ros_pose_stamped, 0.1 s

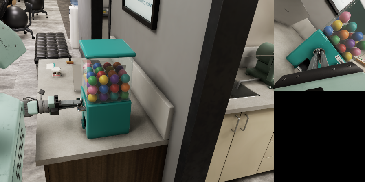R 753 -282 135, 0 -100 0, -44 0 90, 12. Base. Camera -365 -168 810, 82 -32 -47, -32 -94 8
pose: {position: {x: 0.7529, y: -0.2819, z: 0.1350}, orientation: {x: 0.690, y: -0.161, z: 0.158, w: 0.688}}
gripper: {position: 0.0118}
base: {forward: 0.0000, left: 0.0000, turn_left: 0.000}

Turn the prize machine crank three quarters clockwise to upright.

pose: {position: {x: 0.7528, y: -0.2815, z: 0.1338}, orientation: {x: 0.631, y: -0.311, z: 0.314, w: 0.637}}
gripper: {position: 0.0000}
base: {forward: 0.0001, left: -0.0002, turn_left: 0.000}
